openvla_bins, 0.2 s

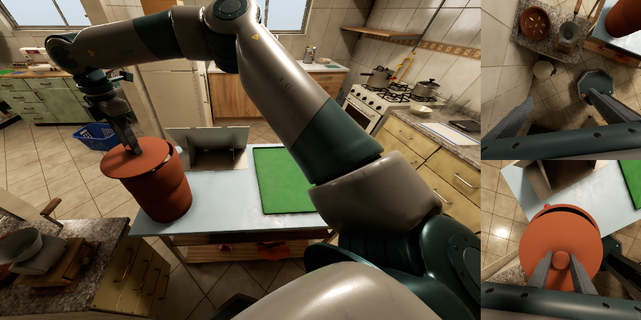R -348 -38 519, 0 73 68, 84 37 -40, 39. L -573 178 82, 0 73 68, 86 -35 37, 128. Base. Head -31 43. Camera 688, 0 -73 -68

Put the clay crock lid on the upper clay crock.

129 127 129 128 128 128 0 128 128 128 128 128 128 255 128 128 128 128 128
